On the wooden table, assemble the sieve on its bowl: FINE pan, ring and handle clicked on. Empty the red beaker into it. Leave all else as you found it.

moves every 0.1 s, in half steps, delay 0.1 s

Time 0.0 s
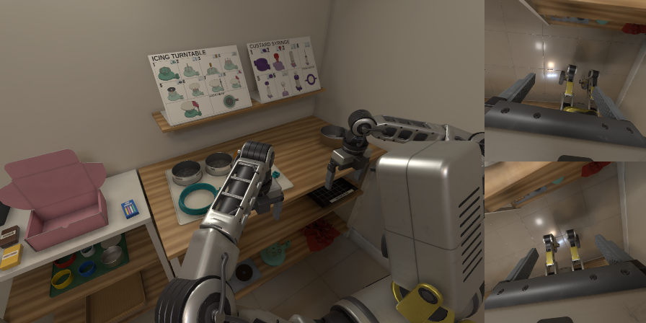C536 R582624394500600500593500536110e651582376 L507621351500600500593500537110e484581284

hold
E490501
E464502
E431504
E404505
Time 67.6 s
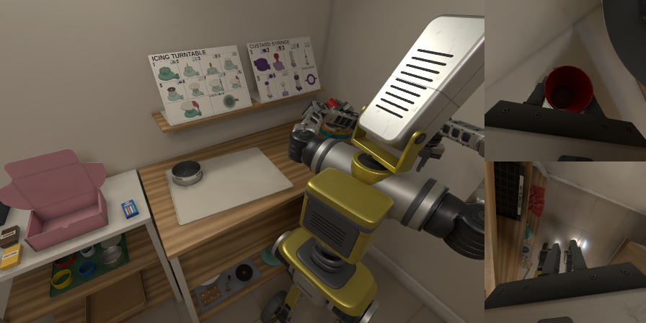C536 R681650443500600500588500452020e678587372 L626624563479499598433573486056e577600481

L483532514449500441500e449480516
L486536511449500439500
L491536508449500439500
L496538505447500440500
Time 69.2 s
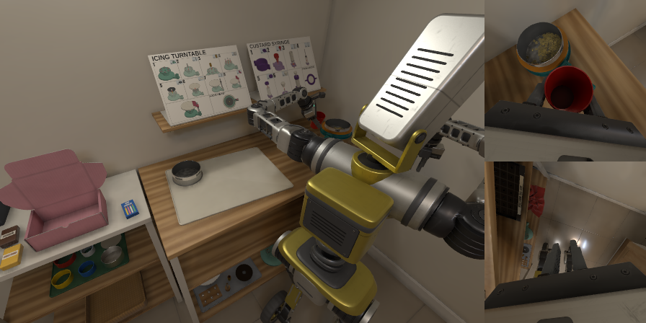C536 R681650443500600500588500452020e678586372 L602637528563577505478524405056e515599478

L429504395470542495500
L427508397473544498500
L421512401477544499500
L418516404481544501500
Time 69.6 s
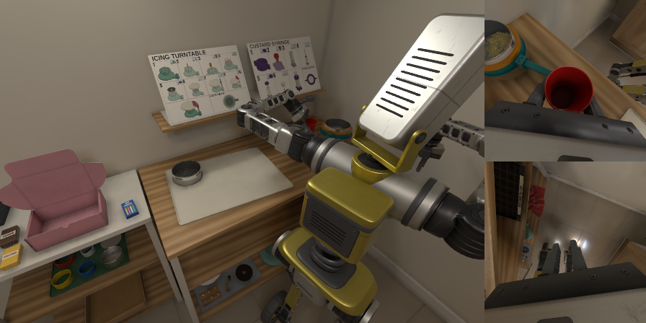C536 R681651443500600500588500452020e678586372 L585637504562572468448506415056e502597470

L415520408487544502500
L414522411493544504500e462494466
L411524415495544503500
L410526419498544501500
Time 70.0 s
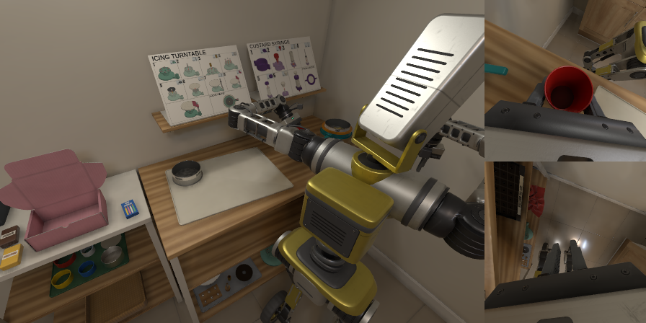C536 R681651443500600500588500452020e678586372 L569640488550570449428501431056e495595464

L408528418499544504500
L408528418499544504500
L409526420498544501500
L408526422499544502500e472488454
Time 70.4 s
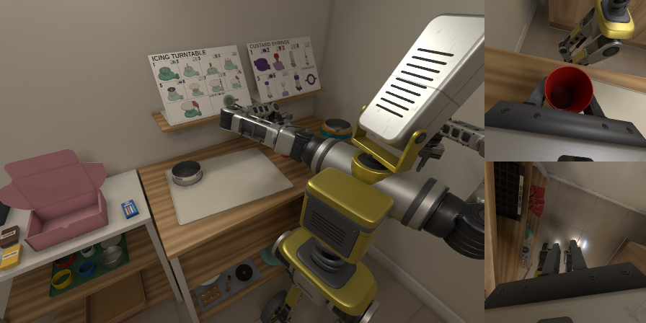C536 R681651443500600500588500452020e678586372 L550646471531570436410500457056e488592455

L408524424499544502500e471490450
L410522425499542502500
L410522425500542500500
L411524427500542500500
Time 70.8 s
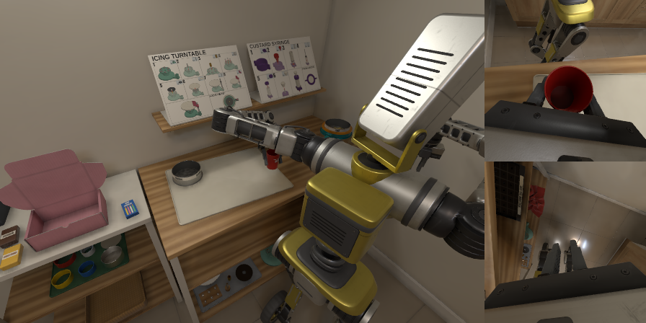C536 R681650443500600500588500452020e678586372 L531651455510570429401500487056e482589444

L411524427498542501500
L414526430499540502500
L433544446500532500500e490490464
L455562463500522500500e495506490
